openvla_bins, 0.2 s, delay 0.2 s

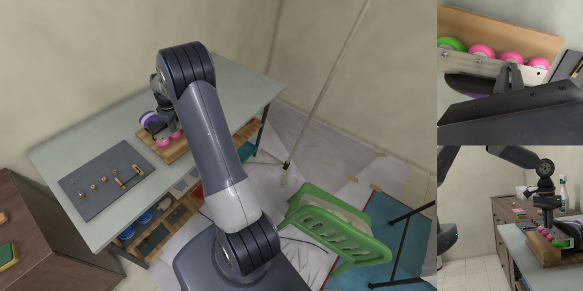R -195 -74 855, -1 63 78, -23 76 -61, 9. Base. Camera 720, 1 -63 -78

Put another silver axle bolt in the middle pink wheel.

128 128 128 128 145 149 0 128 128 128
